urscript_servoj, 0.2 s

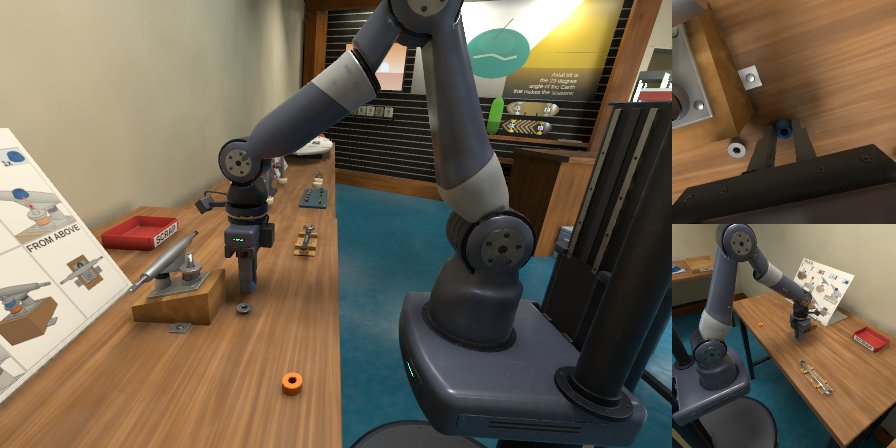R joints 2 31 97 0 52 -3, 468 -12 16, 0 0 -100, 2 -100 0, 24. Torso joints 449. Base. Camera 319 515 323, -1 -95 -33, -100 -2 7
servoj([0.0300, 0.5424, 1.6962, 0.0010, 0.9017, -0.0532])
rq_move(200)
set_torso([0.449])
set_base([0.000, 0.000, 0.0000])

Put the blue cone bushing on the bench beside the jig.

servoj([0.0291, 0.5516, 1.7019, 0.0013, 0.8865, -0.0525])
rq_move(255)
set_base([0.000, 0.000, 0.0002])
